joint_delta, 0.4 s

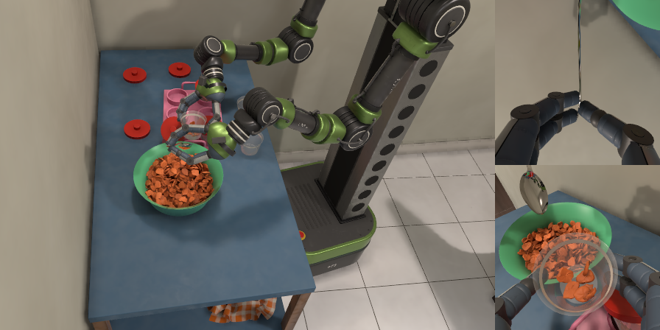R joints -9 9 97 62 -85 43, 607 22 926, 64 54 -56, 64 -77 0, 63, tips 0 -42 145, 12 40 147, -12 37 147. L joints 3 12 112 -11 -72 -52, 716 222 1063, 91 -34 -23, 11 74 -66, 0, tips 0 9 144, 12 -5 146, -12 -5 145. Torso joints 618. Base. Camera 886 945 1839, -31 -59 -75, -93 35 11

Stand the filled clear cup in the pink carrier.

R506494507501494499485t500509499i500493499m500492499 L567448408656550594500t500475486i500522486m500523486
